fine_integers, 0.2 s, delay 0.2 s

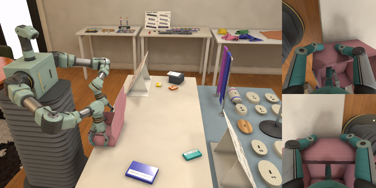R 480 -185 21, 1 -7 -100, -85 52 -5, 81, tips 0 -44 146, 38 20 146, -53 26 146. L 453 54 39, 26 -11 -96, 85 49 18, 40, tips 0 26 145, 22 -12 144, -28 -16 145. Base. Camera 896 -1204 942, -13 86 -48, 99 14 -2
48001,-18462,2051,15225,-27236,995,8137,0,-4366,14646,3795,2031,14630,-5324,2622,14566,45348,5417,3920,14567,24612,607,3999,0,2640,14506,2226,-1163,14449,-2801,-1643,14539,0,0,0

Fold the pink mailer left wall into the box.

47565,-18887,804,15043,-26959,1402,6226,0,-4248,14659,3695,2179,14628,-2495,1714,14571,45416,5527,2666,14138,23977,1749,1578,0,1880,14369,1381,-750,14214,-1888,-1136,14340,-9,-5,-1
